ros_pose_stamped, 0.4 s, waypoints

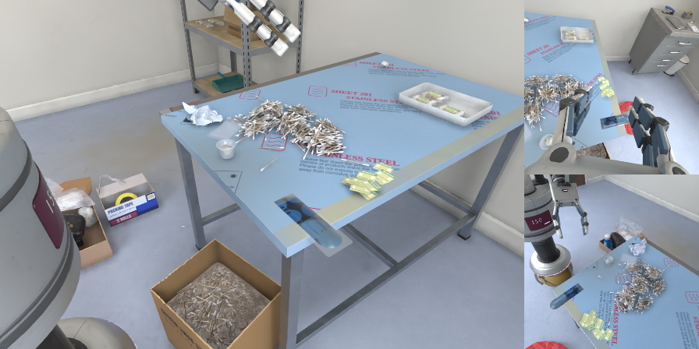R 578 -16 1007, 65 -32 -69, -39 -92 5, 75. Camera 223 -502 1157, 44 67 -60, 83 -56 -2
pose: {position: {x: 0.5782, y: -0.0155, z: 1.0070}, orientation: {x: 0.903, y: -0.176, z: 0.379, w: 0.102}}
gripper: {position: 0.0747}

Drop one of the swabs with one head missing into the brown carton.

pose: {position: {x: 0.5910, y: 0.0147, z: 0.9779}, orientation: {x: 0.866, y: -0.384, z: 0.315, w: -0.053}}
gripper: {position: 0.0222}
